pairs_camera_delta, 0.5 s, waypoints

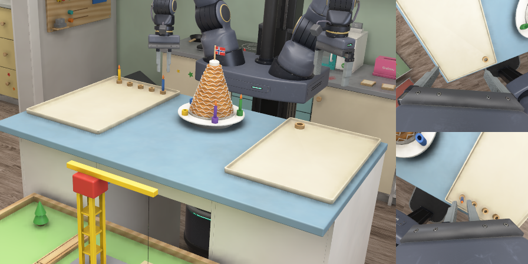R -125 -228 2093, -3 98 22, -100 -1 -10, 23. L 387 -163 1691, -5 92 39, -49 -36 79, 110. Base. Camera 704, 5 -92 -39

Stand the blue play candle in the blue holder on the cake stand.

R: position x=-2 y=+41 z=+18 rotation rx=+0.2 ry=+0.5 rz=+0.1 | L: position x=+0 y=+0 z=+0
